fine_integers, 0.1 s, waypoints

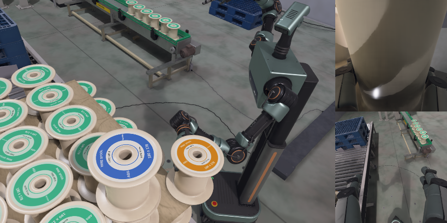R 353 -525 1575, 54 -55 -63, -76 -64 -9, 126, tips 0 -75 146, 12 74 147, -12 74 147. L 457 582 1369, -25 97 5, -97 -25 1, 120, tips 0 70 146, 12 -69 148, -12 -66 147. Camera 565 1143 2112, 1 -74 -67, -100 -7 6
35266,-52530,157502,23397,-11475,11643,12610,0,-7488,14559,1151,7363,14674,-1152,7362,14674,45719,58238,136866,-13518,10503,14265,12022,0,7005,14601,1152,-6894,14774,-1152,-6559,14655

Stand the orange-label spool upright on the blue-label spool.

35256,-52330,157503,23391,-11474,11659,12610,0,-7487,14560,1151,7360,14675,-1152,7360,14675,45711,58225,139844,-13520,10442,14263,10506,0,4324,15122,1151,-4839,15255,-1152,-3472,14933
